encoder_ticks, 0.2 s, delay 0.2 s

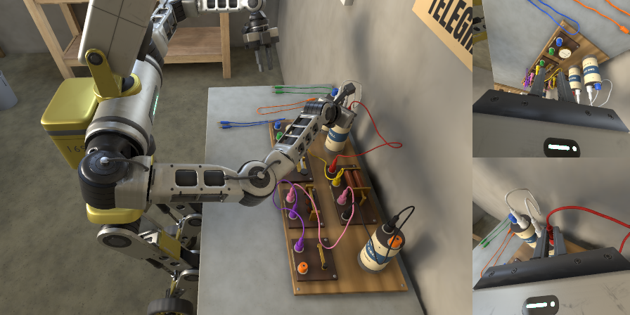R joints 74 -2 -74 54 -133 35 -156, 661 144 214, 67 56 -49, 64 -77 0, 10. L joints 106 82 -98 99 117 -79 126, 422 350 255, 17 -47 -87, 94 33 1, 24. Torso joints 413. Base. Camera 291 -582 845, 1 66 -75, 100 -4 -2
2886,2021,1202,2657,529,2443,272,10,3249,2980,930,3176,3382,1151,3477,24,413,0,0,2048

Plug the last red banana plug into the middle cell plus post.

2890,2022,1197,2657,541,2454,266,0,3250,2978,931,3174,3383,1150,3477,24,412,0,0,2048
